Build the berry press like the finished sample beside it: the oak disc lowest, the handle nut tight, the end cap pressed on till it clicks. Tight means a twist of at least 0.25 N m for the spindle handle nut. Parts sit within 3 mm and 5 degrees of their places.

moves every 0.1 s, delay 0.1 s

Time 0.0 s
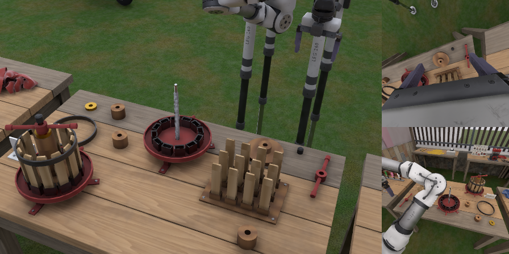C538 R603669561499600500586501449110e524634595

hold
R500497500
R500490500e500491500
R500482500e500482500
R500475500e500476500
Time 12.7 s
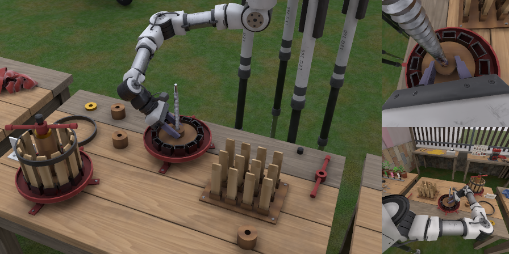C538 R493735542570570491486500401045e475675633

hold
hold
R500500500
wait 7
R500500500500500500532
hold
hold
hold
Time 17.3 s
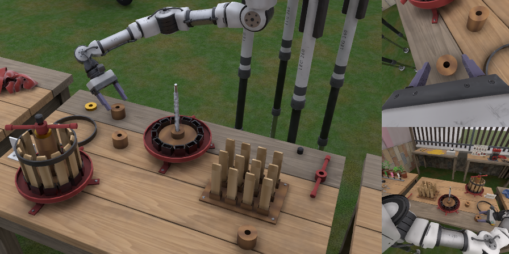C538 R430742593556570457439500421077e479677649

R501519499
R500510499
hold
hold
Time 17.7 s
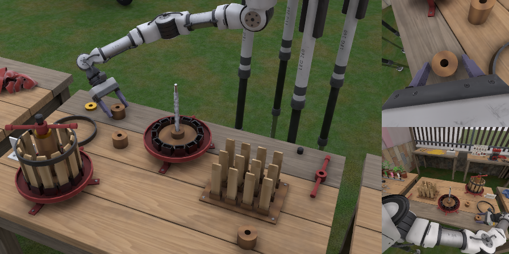C538 R431748592556570456438500421077e480682647

hold
hold
R500500500500500500460
R500500500500500500460
R500500500500500500460
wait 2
R500500500500500500460
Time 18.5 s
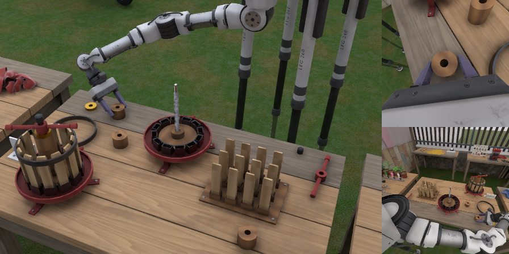C538 R431748592556570456438500421056e480682647

R500500500500500500490
R500500500500500500490
R500495500500500500490
R500488500
R502475499500500501500
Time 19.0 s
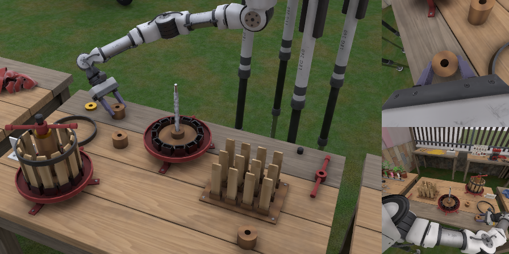C538 R431747592556570456438500421054e480681647

R506460495502501503500
R514451488505502506500e506465533
R525452479508503509500
R533457473511504512500
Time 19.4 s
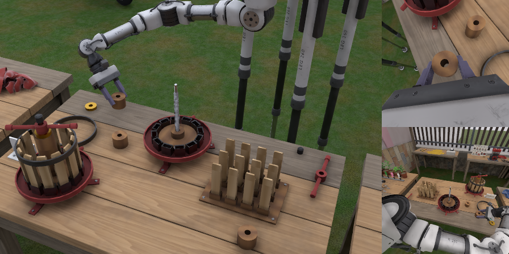C538 R435731589550576459437500422054e481672657

R536459470512505513500
R537459470513505514500
R537459470513504513500
R536459470513504513500
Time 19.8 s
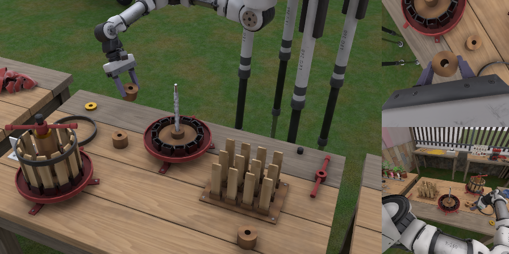C538 R450715577531591471432501427054e485653666

R536460470513505513500
R537460470512505511500e501454477
R538459469510505508500e496474475
R539458468504505503500e493493480
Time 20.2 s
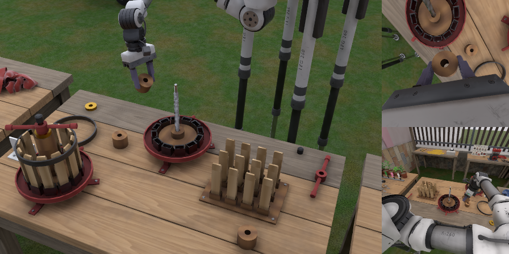C538 R465698565513598487427501432054e485632659

R540458466495505496500
R541459465484504487500
R540461465475504479500
R534467469471503476500
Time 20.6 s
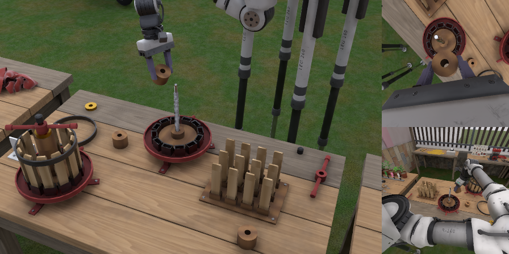C538 R482681551521595475423500436054e483630654

R527477474472503478500
R519490482479502484500
R510504490488501491500
R503510496
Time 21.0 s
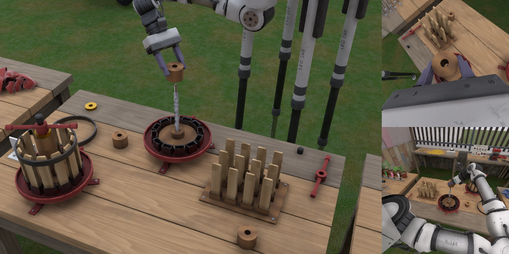C538 R492673542542573446421501439054e482649660

R500508499
hold
hold
hold
hold
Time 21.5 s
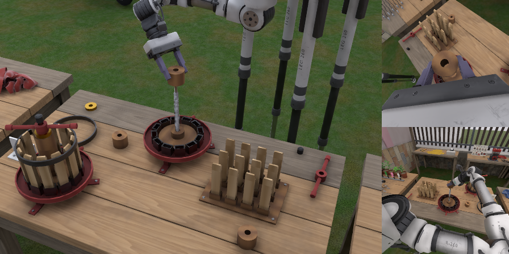C538 R492676541543571444421501439054e482653661

R499505500
R499511500500501500500
R499517500
R499519500
R500521500
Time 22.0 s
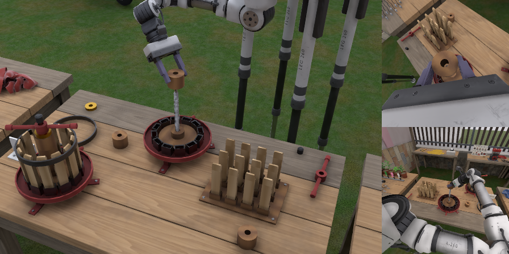C538 R492680541543571444420501440054e482655661

R500522500
R500531500
R500539500
R500546500e502519502
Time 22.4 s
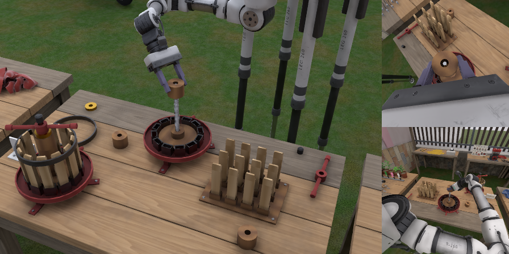C538 R492690541543571444420501440054e482660662

R499549500
R499551500
R500549500
R500542500
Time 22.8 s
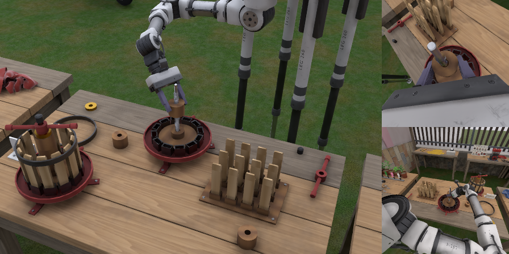C538 R492710541543571444420501440054e483669662

R500533500
R499523500
R499514500
R500507500
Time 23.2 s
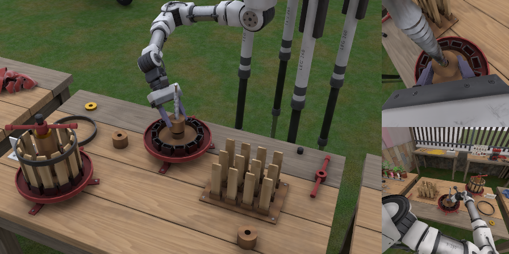C538 R492724541543571444420501440054e484676662

hold
hold
R500500500500500500523
hold
hold
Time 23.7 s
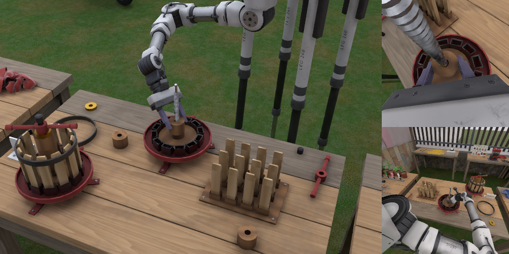C538 R492726541543571444420500440054e485677662

hold
hold
hold
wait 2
R498495504
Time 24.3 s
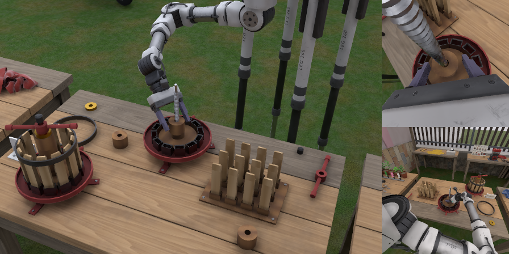C538 R492726541543571444420500440077e485677662

R494487508
R486477514
R477472519
R462484517
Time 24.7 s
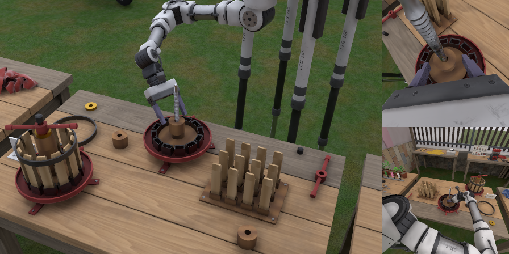C538 R488719545543571444420500440077e485675664

R449501512
R444517506
R443523504
R443525502
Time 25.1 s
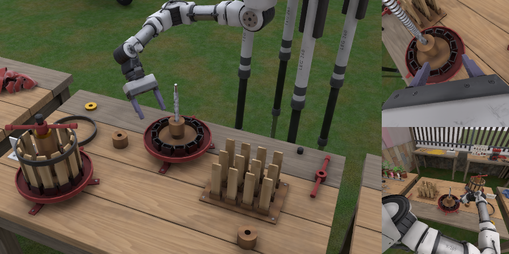C538 R467721549543571444420501440077e485675663

R443525502
R447525502
R454523502
R466516501500500501500
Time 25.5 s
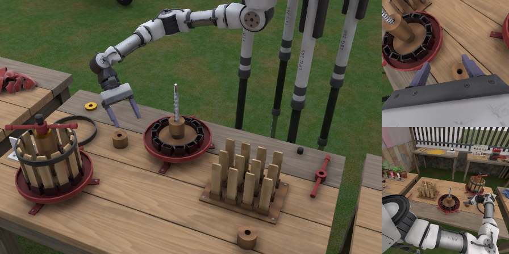C538 R445731550543570444420501440077e480680651

R478510500
R490505500
R497502500
hold
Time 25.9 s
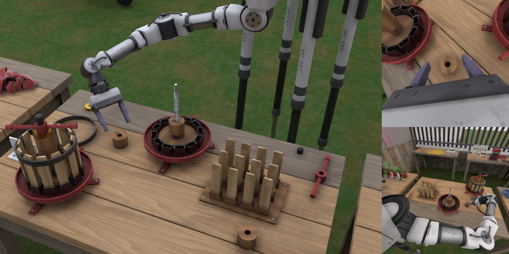C538 R437734550543570444421500439077e478681643

hold
hold
R501507498
R502515496
R503525494
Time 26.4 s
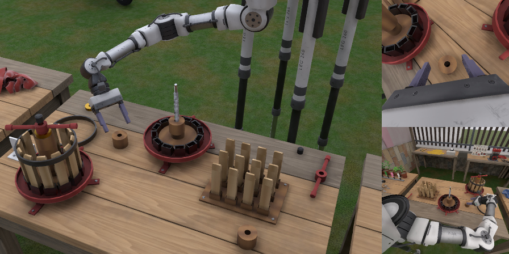C538 R437736550543571444420500439077e478681643

R503529495499500499500
R502527497
R501520499500501500500
R500510500
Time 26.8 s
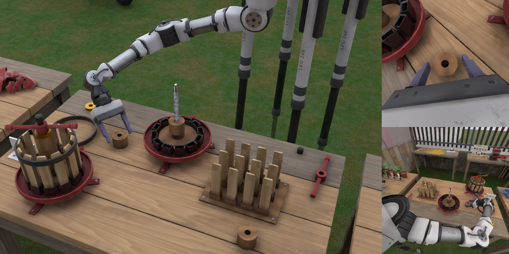C538 R438747548544569443420500440077e479687640

R500503500
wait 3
R500500500500500500460
R500500500500500500460
R500500500500500500460
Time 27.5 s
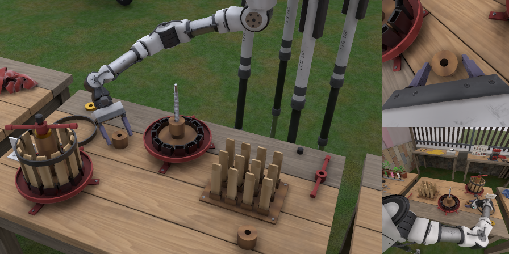C538 R438748548543570443420500440077e480688640

hold
R500500500500500500460
R500500500500500500460
R500500500500500500490
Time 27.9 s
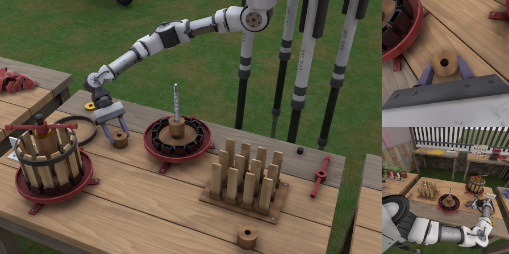C538 R438748548543570443420500440053e480688640

R500500500500500500490
R500496500500500500490
R500489500
R502475500501500501500
R506460500502500502500
R514450500506500505500
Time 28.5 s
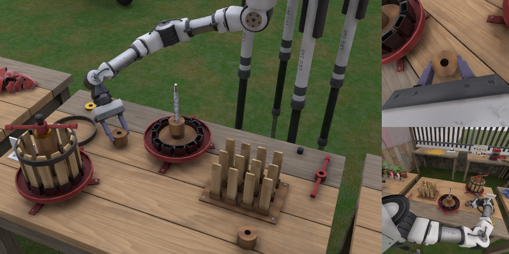C538 R439744548543571443420500440053e479686641

R525448499512499508500
R533450498517499511500e496441516
R537452498518500513500
R538452498518500513500
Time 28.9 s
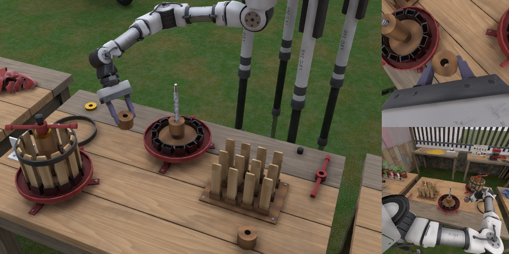C538 R448723548534583455420500440053e478668649

R538452498519500513500
R538451498518499512500
R539450497516499511500
R540450496
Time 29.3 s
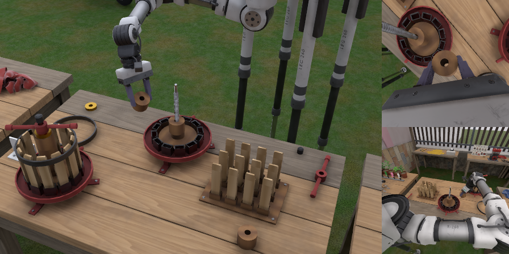C538 R463704547516596479420500440053e478641647

R542450493498500498500
R541453492486500489500
R538457489474500480500
R532465489469500477500
